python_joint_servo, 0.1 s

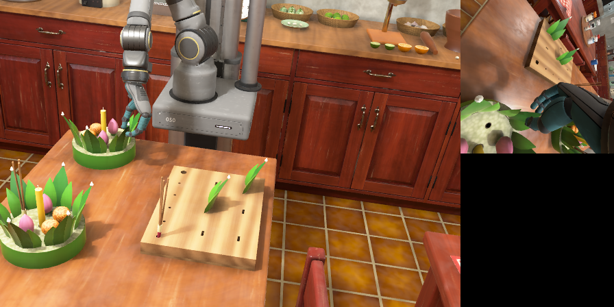R joints 105 25 92 131 -28 29 -58, 403 -99 109, 10 -46 -88, 58 75 -32, 16, tips 12 25 105, 18 54 105, 4 53 105. Torso joints 513. Camera 1451 230 678, -87 -6 -49, -12 99 9
arm.servo_j([1.834, 0.444, 1.610, 2.289, -0.490, 0.503, -1.008])
arm.gripper.move(0.016)
arm.move_thumb(0.012, 0.025, 0.105)
arm.move_index(0.018, 0.054, 0.105)
arm.move_middle(0.004, 0.053, 0.105)
torso.move(0.513)

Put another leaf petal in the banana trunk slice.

arm.servo_j([1.843, 0.458, 1.751, 2.178, -0.416, 0.720, -0.999])
arm.gripper.move(0.017)
arm.move_index(0.018, 0.055, 0.105)
arm.move_middle(0.004, 0.054, 0.105)
